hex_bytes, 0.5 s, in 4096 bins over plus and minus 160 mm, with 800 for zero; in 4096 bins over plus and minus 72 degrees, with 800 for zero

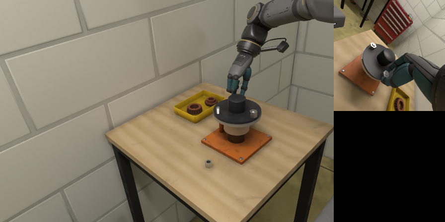R 161 377 679, 0 100 0, -79 0 -62, 8, tips 12 25 104, 13 53 105, 5 37 62. Base. Camera 504, -6 51 86, 99 12 0

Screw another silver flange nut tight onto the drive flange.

81C7EC8097FA80EE28FFF8218B17C58297677B98028007C7800800800
